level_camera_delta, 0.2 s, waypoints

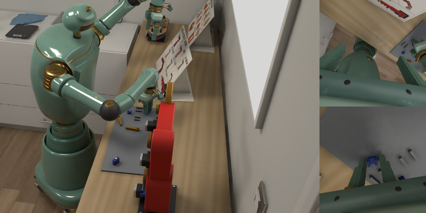R 9 1099 1471, 0 100 1, -56 1 -83, 28. L 4 786 1729, -14 99 1, 28 5 -96, 110. Base. Camera 1128, 4 59 81, 100 -6 0

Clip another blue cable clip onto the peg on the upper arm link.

R501505500499499500500 L500500500500500500500 B500500500
